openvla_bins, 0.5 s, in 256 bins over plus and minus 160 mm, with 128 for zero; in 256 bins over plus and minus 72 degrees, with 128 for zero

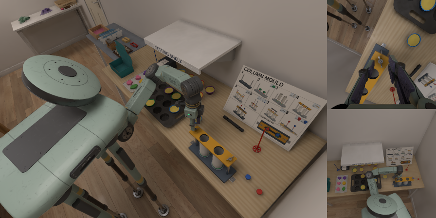R 152 74 896, 17 66 74, 41 -72 55, 36. Base. Camera 1764, -18 -66 -73

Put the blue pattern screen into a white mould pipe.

79 76 164 119 82 95 77 128 128 128
